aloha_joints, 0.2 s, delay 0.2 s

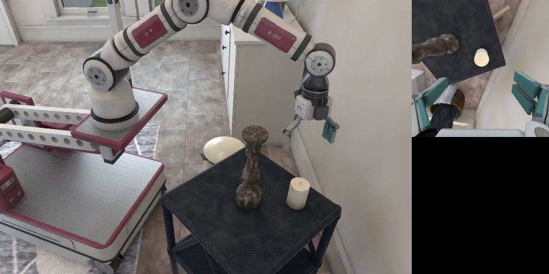R joints -3 47 -5 67 -3 62 54, 1029 -17 762, 7 -12 -99, 80 60 -2, 120. Torso joints 175. Camera 1019 -793 1365, -28 73 -62, 93 36 -1
[-0.060, 0.821, -0.093, 1.167, -0.050, 1.082, 0.942, 1.00, 0.175]

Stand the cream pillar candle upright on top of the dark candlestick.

[-0.100, 0.945, -0.134, 1.216, -0.050, 0.903, 1.101, 1.00, 0.174]
